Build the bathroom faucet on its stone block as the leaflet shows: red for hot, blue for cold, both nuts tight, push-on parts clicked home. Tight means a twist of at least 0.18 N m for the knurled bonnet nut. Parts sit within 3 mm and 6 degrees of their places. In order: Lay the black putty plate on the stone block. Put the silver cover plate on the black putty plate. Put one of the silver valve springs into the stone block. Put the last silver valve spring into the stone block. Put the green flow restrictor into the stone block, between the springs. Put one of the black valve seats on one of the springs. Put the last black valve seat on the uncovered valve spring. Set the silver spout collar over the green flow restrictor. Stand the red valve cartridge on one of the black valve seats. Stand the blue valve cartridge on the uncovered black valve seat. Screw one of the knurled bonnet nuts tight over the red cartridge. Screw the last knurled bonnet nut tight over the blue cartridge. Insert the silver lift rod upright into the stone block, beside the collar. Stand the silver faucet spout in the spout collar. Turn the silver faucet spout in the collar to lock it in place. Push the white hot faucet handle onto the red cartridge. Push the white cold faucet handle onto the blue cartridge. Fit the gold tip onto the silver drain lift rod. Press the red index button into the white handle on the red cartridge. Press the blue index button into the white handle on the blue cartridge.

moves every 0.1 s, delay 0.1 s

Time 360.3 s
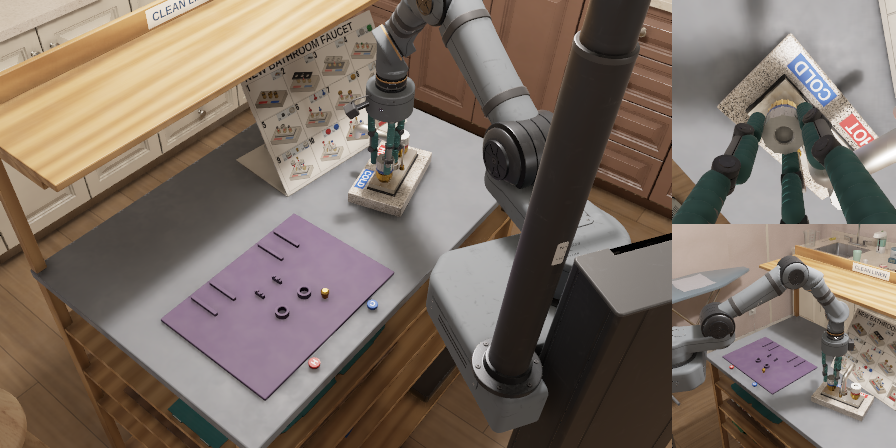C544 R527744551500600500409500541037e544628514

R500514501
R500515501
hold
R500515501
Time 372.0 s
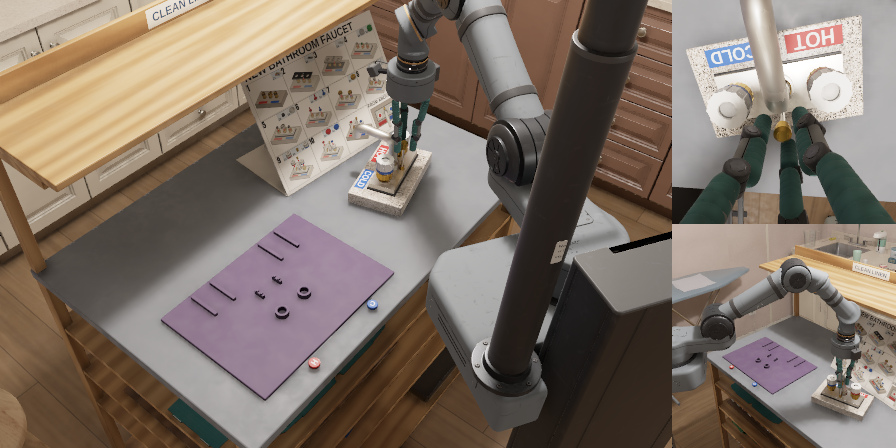C544 R538739560500600500485500599025e553627517

R500488500
R497481492500497500500
R492478478500492500500
R486481463500486500500
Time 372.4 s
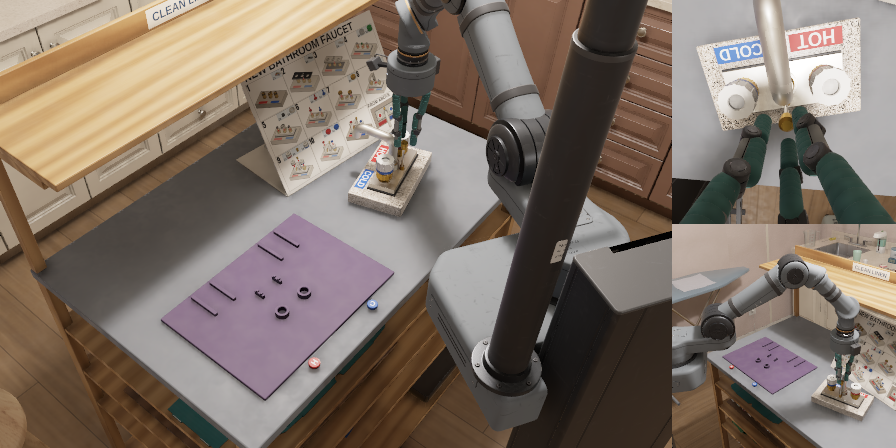C544 R537733558500600501482499598025e553624515

R482488449500483499500
R479495442499481499509e488475470
R478499440499481499500
R480502441499481500500
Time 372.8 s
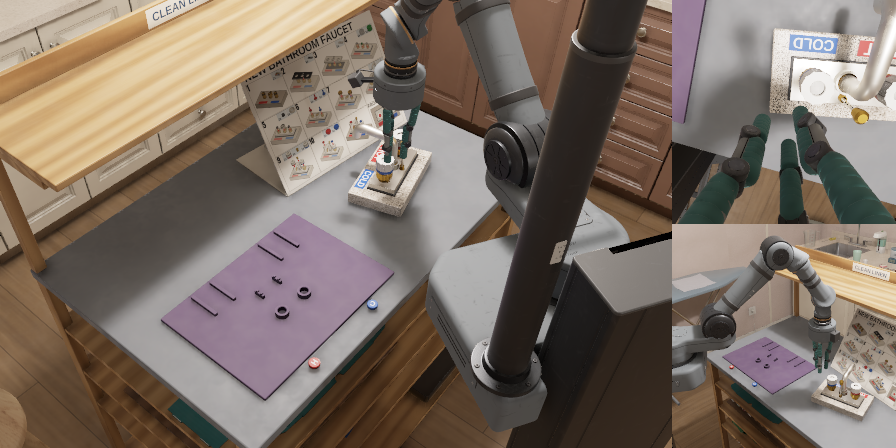C544 R529728536500600501457499590030e549611502

R479503440499480500500
R479505440499480500500
R479506440499481500500
R479507441498481499500
